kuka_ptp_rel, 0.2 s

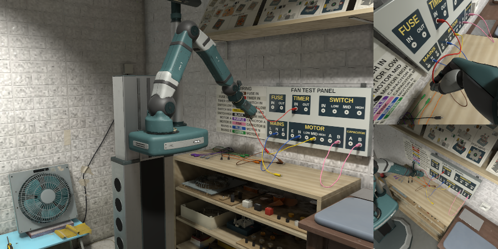R joints -90 18 121 -4 92, 31 578 257, -60 59 -54, 80 40 -45, 0, tips 11 44 124, 17 49 125, 7 45 63. Torso joints 660. Base. Camera 1190 -801 457, -76 63 -14, 64 77 -1

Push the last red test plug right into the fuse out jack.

PTP_REL {A1 2.79, A2 -0.31, A3 -1.69, A4 0.81, A5 1.25}
